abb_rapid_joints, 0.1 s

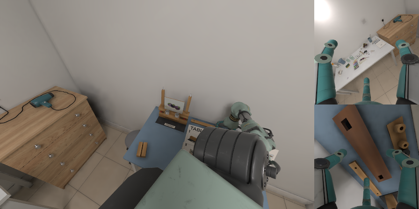R joints 150 131 -127 49 82 -93 -87, 34 -762 63, 0 0 -100, 66 75 0, 105, tips 0 -60 147, 52 30 147, -53 30 146. L joints 157 24 68 117 -36 -144 6, 215 592 670, 95 9 -30, 8 -100 -4, 142, tips 0 82 147, 71 -41 147, -71 -41 147. Torso joints 492. Base. Head -48 43. Camera 77 -63 793, 49 -55 -68, -74 -67 0
T_ROB_R: MoveAbsJ [150.2,131.3,-126.9,48.9,81.7,-93.2,-86.6], vmax, fine, tool0;
T_ROB_R: g_MoveTo 104.6;
T_ROB_R: Set_thumb [0.0,-60.5,146.9];
T_ROB_R: Set_index [51.7,29.8,147.0];
T_ROB_R: Set_middle [-52.5,30.5,146.4];
T_ROB_L: MoveAbsJ [157.1,24.5,67.7,116.7,-35.8,-144.0,6.2], vmax, fine, tool0;
T_ROB_L: g_MoveTo 142.1;
T_ROB_L: Set_thumb [0.0,82.0,146.6];
T_ROB_L: Set_index [71.1,-41.0,146.5];
T_ROB_L: Set_middle [-71.1,-41.0,146.5];
Set_torso [492.1];
Set_base [0.0,0.0,0.0];
Set_head [-48.1,42.7];

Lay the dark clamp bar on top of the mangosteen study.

T_ROB_R: MoveAbsJ [154.3,130.8,-129.6,42.4,79.0,-88.7,-91.7], vmax, fine, tool0;
T_ROB_R: g_MoveTo 104.7;
T_ROB_R: Set_thumb [0.0,-60.6,146.9];
T_ROB_R: Set_index [52.0,29.9,147.0];
T_ROB_R: Set_middle [-52.1,29.9,147.0];
Set_base [0.1,0.0,0.0];
Set_head [-48.0,42.7];
